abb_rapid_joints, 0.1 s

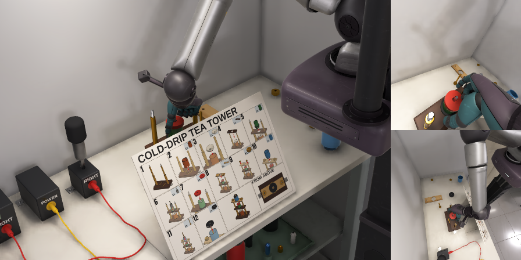R joints -1 78 39 100 69 -71 -1, 513 150 194, 25 12 -96, 42 -91 0, 52, tips 15 1 124, 15 93 125, 7 43 74, -10 40 66, -22 40 59. Torso joints 936. Base. Camera -546 1045 1170, 60 -55 -59, -70 -71 -5
MoveAbsJ [-0.9,77.7,38.6,99.7,69.4,-71.1,-1.1], vmax, fine, tool0;
g_MoveTo 51.5;
Set_thumb [15.1,1.4,124.3];
Set_index [14.8,92.5,125.4];
Set_middle [6.6,43.4,73.6];
Set_ring [-9.9,40.2,65.7];
Set_little [-21.9,39.8,58.7];
Set_torso [936.1];
Set_base [0.0,0.0,0.0];

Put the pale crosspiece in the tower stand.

MoveAbsJ [0.4,74.5,40.9,101.7,71.7,-72.5,-2.8], vmax, fine, tool0;
g_MoveTo 51.4;
Set_thumb [15.2,1.5,124.4];
Set_index [14.9,92.7,125.2];
Set_middle [6.6,43.4,73.7];
Set_ring [-9.9,40.3,65.5];
Set_little [-21.7,39.8,58.8];
Set_base [0.0,-0.1,0.0];
